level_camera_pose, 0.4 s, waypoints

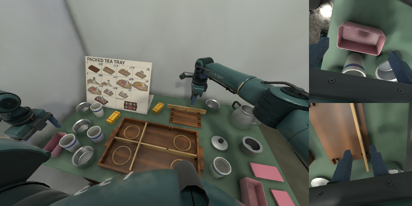R 217 426 472, -1 100 0, 23 0 97, 32. L -458 435 247, 0 100 0, 9 0 100, 109. Base. Camera 526, 0 69 73, 100 0 0
R554607368499600500523500597032 L385609312500600500509500600109 B500500500

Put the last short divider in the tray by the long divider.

R555616368499600500522500597018 L386609312500600500509500600109
